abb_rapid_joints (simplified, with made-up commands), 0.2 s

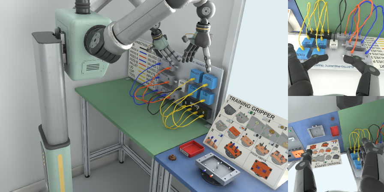R joints 151 44 -136 108 -80 39 50, 479 -313 1337, 0 0 -100, 0 100 0, 126, tips 0 -75 145, 23 74 147, 0 74 147, -23 74 147. L joints 128 12 -114 114 -70 2 107, 541 44 1247, 45 7 -89, -15 99 1, 36, tips 0 27 129, 23 -103 129, 0 -26 130, -23 -103 129. Torso joints 912. Base. Camera -312 -1207 1707, 46 78 -42, 88 -48 6
T_ROB_R: MoveAbsJ [150.9,43.6,-135.8,108.2,-80.5,38.5,50.5], v10, fine, tool0;
T_ROB_R: g_MoveTo 126.1;
T_ROB_R: Set_thumb [0.0,-75.3,145.1];
T_ROB_R: Set_index [23.0,73.7,146.7];
T_ROB_R: Set_middle [0.0,73.7,146.7];
T_ROB_R: Set_ring [-23.0,73.7,146.7];
T_ROB_L: MoveAbsJ [127.6,12.4,-113.7,113.8,-70.3,2.0,106.7], v10, fine, tool0;
T_ROB_L: g_MoveTo 35.9;
T_ROB_L: Set_thumb [0.0,27.3,128.6];
T_ROB_L: Set_index [23.0,-103.0,128.8];
T_ROB_L: Set_middle [0.0,-26.2,130.2];
T_ROB_L: Set_ring [-23.0,-102.7,129.0];
Set_torso [912.0];
Set_base [0.0,0.0,0.0];

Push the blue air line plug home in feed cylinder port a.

Stop;
